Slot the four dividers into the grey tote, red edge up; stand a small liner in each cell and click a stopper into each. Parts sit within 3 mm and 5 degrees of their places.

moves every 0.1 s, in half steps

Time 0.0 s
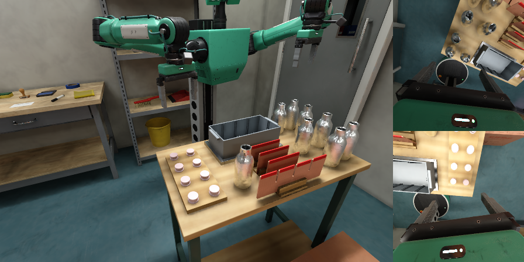C528 R485554404500600500419500441110e411498461 L610536454500600501419500441110e660492533

R500498504 L500498504
B500496497
B502487488
B503473477
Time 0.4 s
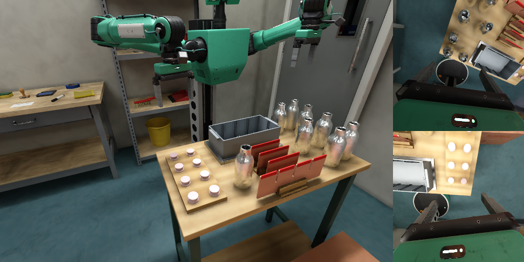C528 R479553403500600499418499443110e408498462 L606536451499600500418499443110e657492529

R492502497 B504460466
B505450458
L492498497 B505443451
B505439448
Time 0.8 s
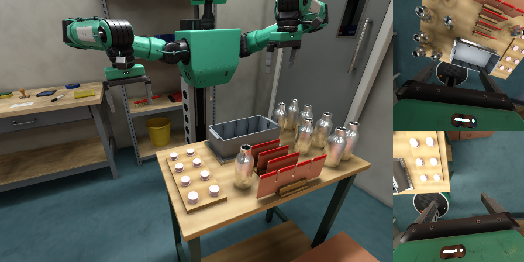C528 R440554395500600500411500454110e380498464 L571537426500600501411500454110e636492501

B505439447
B505441449
B505448454
B504456462
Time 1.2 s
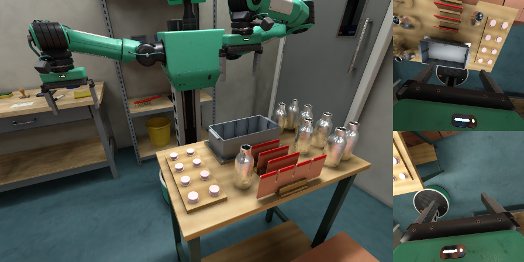C528 R396554394501600500406501467110e346498471 L530536406500600501405501467110e605492469

B503467471
B502480482
hold
hold
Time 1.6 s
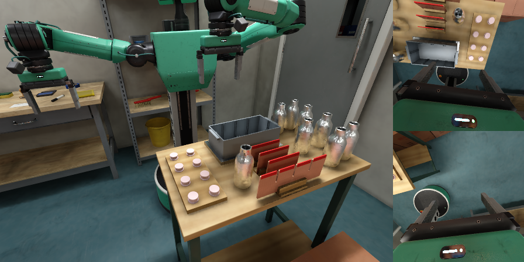C528 R383554396501600500404500471110e333498475 L518536401500600501404500472110e592492459

hold
hold
hold
L495498503
